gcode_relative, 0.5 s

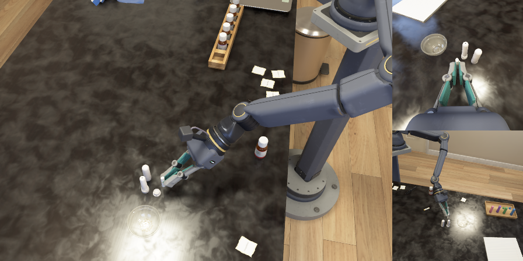R 678 35 47, 81 -12 -57, -15 -99 0, 6. Camera 844 403 764, -33 -50 -80, -83 55 -1

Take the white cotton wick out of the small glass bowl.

G91 G1 X16.5 Y-2.8 Z-8.9 A0.4 B-0.2 C0.5 S5.9
